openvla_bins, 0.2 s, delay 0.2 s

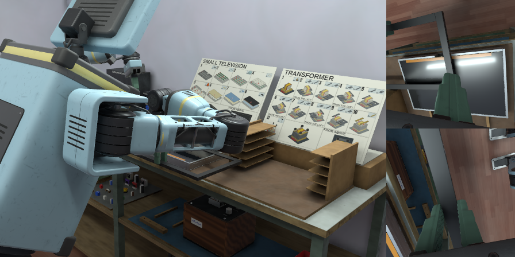R -111 105 1372, -3 96 27, -69 18 -70, 19. L -218 -134 1560, 15 99 -1, -35 6 93, 0. Base. Camera 1353, 3 -96 -28

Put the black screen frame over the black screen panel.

117 119 159 128 128 128 22 128 128 128 128 128 128 1 128 128 128
